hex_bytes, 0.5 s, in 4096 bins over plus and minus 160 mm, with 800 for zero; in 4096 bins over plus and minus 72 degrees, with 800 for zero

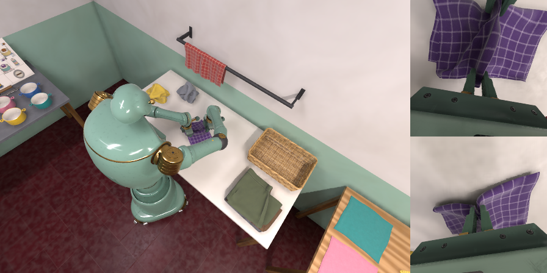R 83 1233 794, -16 99 -5, 34 1 -94, 10. L -37 1235 752, 16 99 6, 33 0 -94, 14. Base. Camera 1288, 5 86 51, 100 -6 0

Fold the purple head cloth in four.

8028027D4800800800EC880F8087D0800800800E49800800800
